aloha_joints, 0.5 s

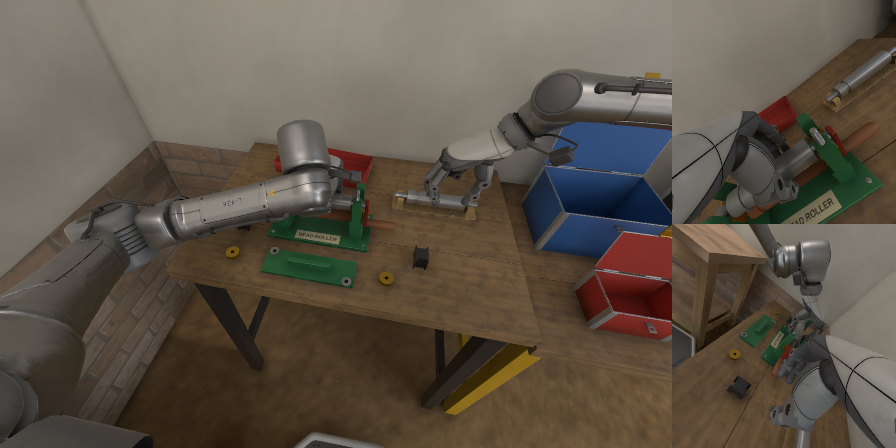R joints 88 64 -84 107 121 -48 -40, 608 -145 163, 0 0 -100, 3 100 0, 41, tips 14 22 134, 25 80 135, 7 79 135, -11 43 71. L joints 50 40 -53 120 31 -93 69, 630 106 100, 0 0 -100, -100 7 0, 39, tips 14 -23 134, 25 -79 135, 6 -78 136, -11 -79 131. Torso joints 675. Base. Head 9 47. Camera 134 12 572, 66 11 -74, 16 -99 0
[0.868, 0.691, -0.919, 2.090, 0.544, -1.624, 1.200, 0.38, 0.014, -0.023, 0.134, 0.025, -0.079, 0.135, 0.006, -0.078, 0.136, -0.011, -0.079, 0.131, 1.529, 1.122, -1.471, 1.870, 2.115, -0.843, -0.690, 0.40, 0.014, 0.022, 0.134, 0.025, 0.080, 0.135, 0.007, 0.079, 0.135, -0.011, 0.043, 0.071, 0.675, 0.000, 0.000, 0.000, 0.164, 0.828]

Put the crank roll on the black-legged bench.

[0.866, 0.692, -0.919, 2.091, 0.542, -1.623, 1.200, 0.13, 0.017, -0.055, 0.125, 0.023, -0.059, 0.131, 0.006, -0.065, 0.133, -0.011, -0.067, 0.130, 1.529, 1.123, -1.471, 1.871, 2.114, -0.842, -0.689, 0.40, 0.014, 0.022, 0.134, 0.025, 0.080, 0.135, 0.007, 0.079, 0.135, -0.010, 0.044, 0.071, 0.675, 0.000, 0.000, 0.001, 0.164, 0.828]
